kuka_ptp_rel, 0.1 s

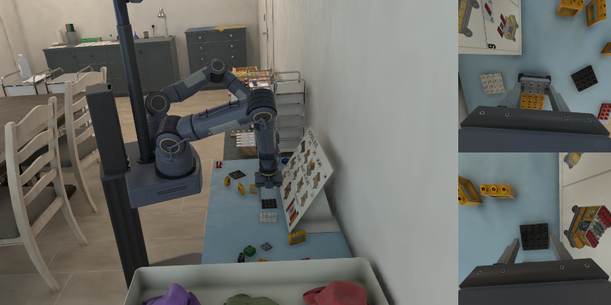R joints 24 61 19 107 -80 32 -10, 428 -195 35, 2 7 -100, 94 -34 0, 64. L joints 6 71 27 78 -56 53 -66, 540 60 93, -2 -6 -100, -92 39 0, 57. Torso joints 589. Base. Camera -108 -1428 883, 26 87 -42, 94 -32 -7

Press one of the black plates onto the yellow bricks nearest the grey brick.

R: PTP_REL {A1 0.00, A2 0.38, A3 -0.27, A4 -0.22, A5 -0.34, A6 -0.24, A7 0.18}
L: PTP_REL {A1 0.03, A2 0.18, A3 -0.10, A4 -0.04, A5 -0.09, A6 -0.17, A7 0.02}
L: GRIP(45.7)
